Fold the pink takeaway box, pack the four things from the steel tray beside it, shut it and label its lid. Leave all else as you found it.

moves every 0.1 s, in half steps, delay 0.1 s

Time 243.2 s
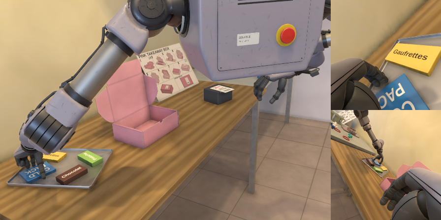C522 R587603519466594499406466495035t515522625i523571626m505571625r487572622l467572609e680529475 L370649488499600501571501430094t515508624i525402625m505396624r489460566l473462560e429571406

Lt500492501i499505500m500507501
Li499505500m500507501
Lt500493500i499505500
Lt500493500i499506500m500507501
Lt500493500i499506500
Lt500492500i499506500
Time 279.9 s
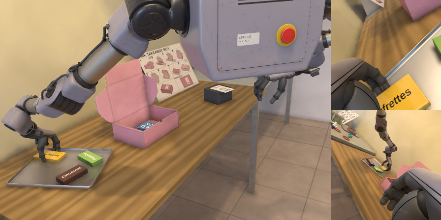C522 R587603519466594499406466495035t515522625i523571626m505571625r487572622l467572609e680529475 L373648516500600500468500405055t515490625i523420626m505420626r488458559l473461554e424568452

L500458500
L500458500500502498500
L500464500
L500476500
hold
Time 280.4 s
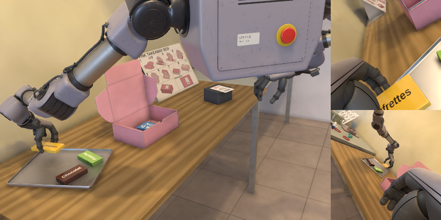C522 R587603519466594499406466495035t515522625i523571626m505571625r487572622l467572609e680529475 L373637516500600500467500406055t515490625i523420626m505420626r488458559l473461554e421567443

hold
L500500502
L506496501
L536488501500502500500
L570482499500504500500
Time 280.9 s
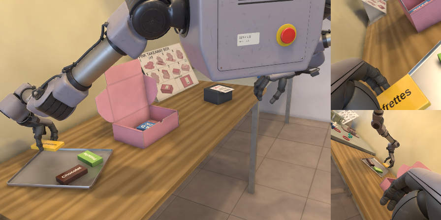C522 R587603519466594499406466495035t515522625i523571626m505571625r487572622l467572609e680529475 L374636516500600500467500406055t515490625i523420626m505420626r488458559l473461554e421567442

L601480499500506500500
L615482499500508500500
L617484501500508498500
L615484503502508498500
L615482503502508498500
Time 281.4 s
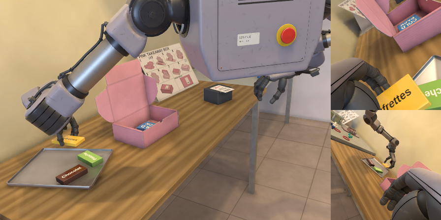C522 R587603519466594499406466495035t515522625i523571626m505571625r487572622l467572609e680529475 L398632516499600499462499407055t515490625i523420626m505420626r488458559l473461554e423569424

L613484501500508500500
L615484503500508500500
L612486508500508498500
L606486521500508498500
L595488536500508498500
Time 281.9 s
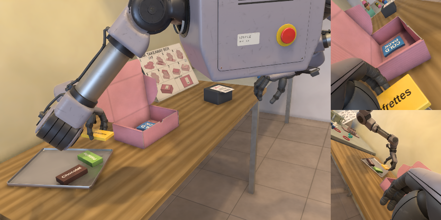C522 R587603519466594499406466495035t515522625i523571626m505571625r487572622l467572609e680529475 L427627517499600500456500410055t515490625i523420626m505420626r488458559l473461554e432577417

L584492558500508500500
L574496573500510500500t501494500m500503499
L568498588500508500500
L561498595500508500500
L561498601500508500500
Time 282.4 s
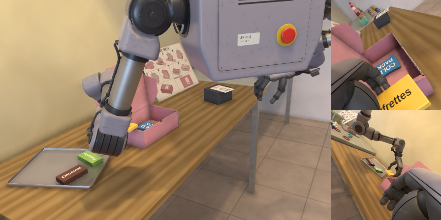C522 R587603519466594499406466495035t515522625i523571626m505571625r487572622l467572609e680529475 L448626532500600500450500414055t515490625i523420626m505420625r488458559l473461554e457594437

L561500601500508500500
L561500601500508500500
L559500595500508500500
L556506590500508502500
L551516580502508502500
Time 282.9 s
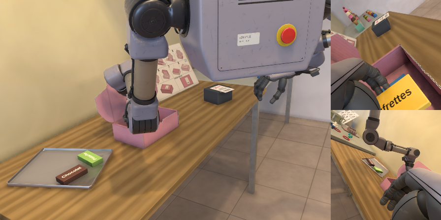C522 R587603519466594499406466495035t515522625i523571626m505571625r487572622l467572609e680529475 L464626558501600499444500417055t516490625i523420626m505420625r488458559l473461554e477592466

L533536554
L518556532
L506568513500500500500
L502566504
L500558498
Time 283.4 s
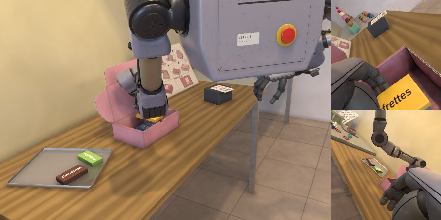C522 R587603519466594499406466495035t515522625i523571626m505571625r487572622l467572609e680529475 L472636571500600499440500420055t516490625i523420626m505420625r488458559l473461554e482586478

L498546498
L498526498
hold
hold
hold
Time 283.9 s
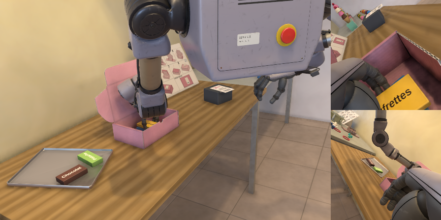C522 R587603519466594499406466495035t515522625i523571626m505571625r487572622l467572609e680529475 L472645571500600500440500420055t516490625i523420626m505420625r488458559l473461554e482586479

L500502500t500497500i500502500m500501500
Lt500501500i500501500m500501500
Li500499500m500499500
hold
Lt500501500i500498500m500498500
Li500498500
Lt500505500i501495500m500495500
Lt500507500i501491500m500491500r500501503l500501503
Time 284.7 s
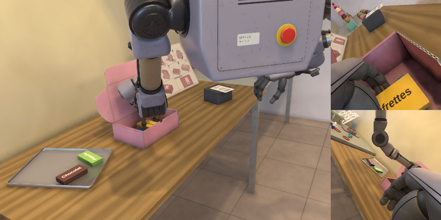C522 R587603519466594499406466495035t515522625i523571626m505571625r487572622l467572609e680529475 L472646571500600500440500420059t516492625i524418626m505418625r488458559l473461554e482586479

Lr500501505l500501504
Lt500502500r500501505l500501504
Lr500501504l500500503
Ll500500502
L500476500r500500501
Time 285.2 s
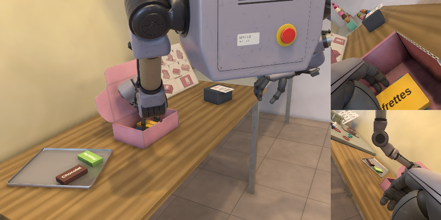C522 R587603519466594499406466495035t515522625i523571626m505571625r487572622l467572609e680529475 L472646571500600500440500420073t515498625i524409626m505409625r489460565l473462559e482586479

L500434500
L495412493500496500500
L488418481500492500500
L476442459500484500500
L464464438498472500500
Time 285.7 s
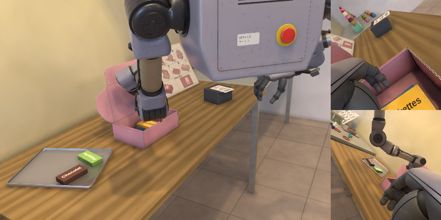C522 R587603519466594499406466495035t515522625i523571626m505571625r487572622l467572609e680529475 L470629568500600500444500417073t516498625i524409626m505409625r489460566l473462559e483587476

L454486425498466498500
L449494420500464498500
L449498418500462500500
L451498416500462500500
L451498418498464500500
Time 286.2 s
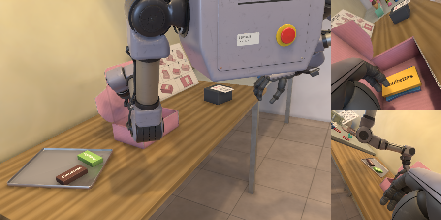C522 R587603519466594499406466495035t515522625i523571626m505571625r487572622l467572609e680529475 L458626549500600500472500404073t516498625i524409626m505409625r489460566l473462559e479596456

L449498418498464500500
L449498420500462500500
L451500418500462500500
L449500418500464500500
L445500420498464500500
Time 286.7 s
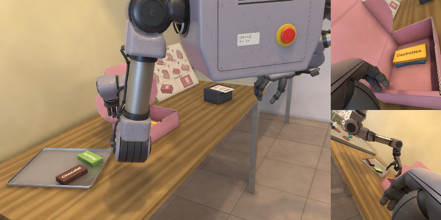C522 R587603519466594499406466495035t515522625i523571626m505571625r487572622l467572609e680529475 L446625527500600500505500400073t516498625i524409626m505409625r489460566l473462559e470598431

L444500423498462500500
L442504423500462500500
L440506425500462500500
L436508428500462500500
L436508430500462500500
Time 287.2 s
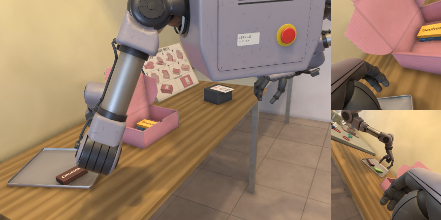C522 R587603519466594499406466495035t515522625i523571626m505571625r487572622l467572609e680529475 L431626507500600500537500407073t516498625i524409626m505409625r489460566l473462559e454588407

L436508430500464500500
L436508428500464500500
L434508426500462502500
L436508430500462502500
L436508430500462500500
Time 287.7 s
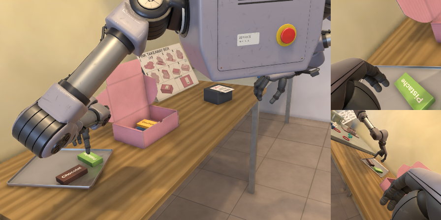C522 R587603519466594499406466495035t515522625i523571626m505571625r487572622l467572609e680529475 L414628488500600500565500424073t516498625i524409626m505409625r489460566l473462559e433564390

L448506444500470498500
L472502471500484500500
hold
L504502501
L500500500
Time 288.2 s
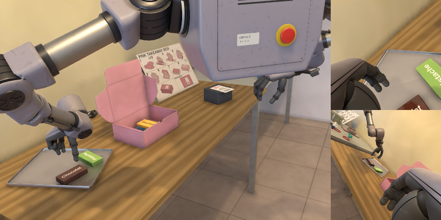C522 R587603519466594499406466495035t515522625i523571626m505571625r487572622l467572609e680529475 L407629479500600500577500436073t516498625i524409626m505409625r489460566l473462559e417540392

hold
L498502500m500502500
L498520498500498500500t499497500i500503500m500503500
L499544496t500498500i500501500m500502500
L501558496t500501500m500501500
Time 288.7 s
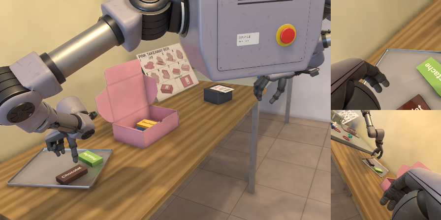C522 R587603519466594499406466495035t515522625i523571626m505571625r487572622l467572609e680529475 L405632479500600500578500437070t515497625i524411626m505411625r489460566l473462559e420546390

L502560500500500500500t500498500i500501500
L498556500t500497500m500502500
L500554500t500501500m500501500
L500544500t500502500i500499500
L500526500t500497500i500502500m500502500r500500499l500500499
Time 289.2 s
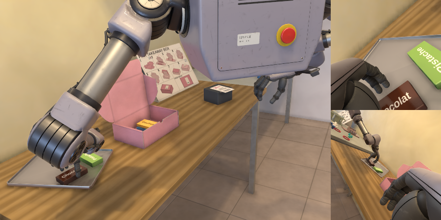C522 R587603519466594499406466495035t515522625i523571626m505571625r487572622l467572609e680529475 L406646479500600500578500437068t515496625i524412626m505413625r489460566l473462559e440569387

L500508500t500500499i500501500m500499500r500500501l500500501
Li500500499m500499500r500500501l500500501
Lt500501500i500499500l500500501
Lt500497500i500501500m500503500
Lt500494500i499506500m500505500
Li500505500m500505500
